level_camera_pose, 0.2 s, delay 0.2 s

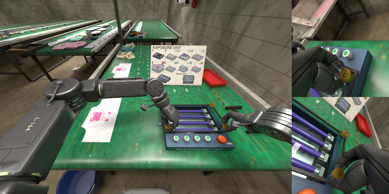R 365 402 239, 0 100 0, 27 0 96, 18, tips 14 22 104, 20 51 105, 6 55 105, -9 36 47, -19 35 43. L 102 401 243, 1 100 0, -82 1 57, 4, tips 3 -33 101, 20 -55 106, 3 -44 103, -8 -36 47, -18 -35 43. Base. Head 0 42. Camera 473, 0 67 74, 100 0 0
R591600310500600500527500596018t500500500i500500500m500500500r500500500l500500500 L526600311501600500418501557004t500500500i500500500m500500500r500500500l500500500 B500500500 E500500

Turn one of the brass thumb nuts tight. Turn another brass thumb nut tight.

R591600309500600500528500596003t508527489i498488495m498484493r500499500 L524600309500600500418500558035t510519503i500491499m502479502r500502507l501502505 E499500
